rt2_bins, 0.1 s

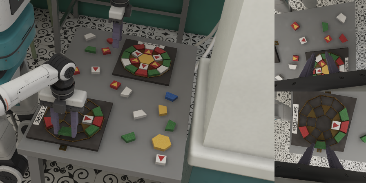R 355 -273 898, 1 0 -100, 100 0 1, 45. L 424 165 950, 0 0 -100, 0 100 0, 37. Base. Camera 655 -1116 1896, -8 73 -68, 98 18 8

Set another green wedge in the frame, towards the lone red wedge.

0 128 127 123 128 128 128 183 128 128 128 128 128 128 181 128 128 128
